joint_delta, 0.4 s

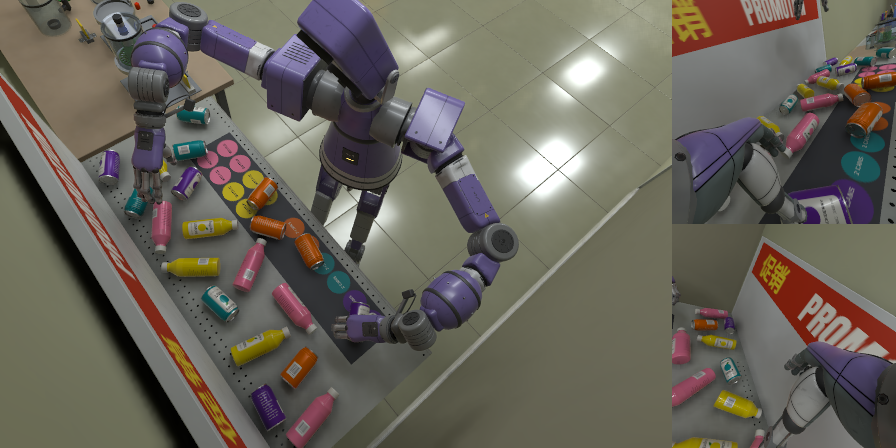R joints 17 100 13 114 100 -62 11, 408 -347 343, 10 4 -99, 95 29 11, 96, tips 15 -12 123, 21 106 124, 4 106 125, -13 107 122. L joints 76 57 -70 84 114 -65 -40, 468 211 125, -19 -18 -97, -49 87 -6, 78, tips 15 0 125, 21 -93 126, 4 -93 125, -12 -94 122. Torso joints 530. Base. Camera 724 190 1214, -41 -12 -90, -42 91 7

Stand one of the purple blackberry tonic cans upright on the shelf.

Rt500500500 L474470521405575378333500t500499500i500500500m500500500r500500500 B500500500
